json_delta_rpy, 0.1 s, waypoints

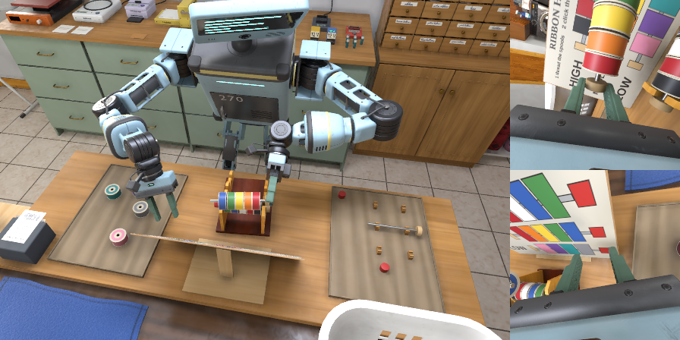R 657 -120 166, 39 31 -87, 23 -95 -23, 44. L 581 169 203, 91 -3 -40, -40 -7 -91, 30. Base. Camera 1169 232 955, -67 -12 -73, -18 98 0

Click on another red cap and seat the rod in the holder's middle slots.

{"right": {"position": {"x": 8.0, "y": -0.4, "z": -6.4}, "rotation": {"roll": -11.4, "pitch": -6.6, "yaw": 5.9}}, "left": {"position": {"x": -0.2, "y": -0.2, "z": 0.5}, "rotation": {"roll": -0.2, "pitch": -0.1, "yaw": 0.0}, "grip": 0.00}, "base": {"forward": 0.0, "left": -0.5, "turn_left": 0.0}}
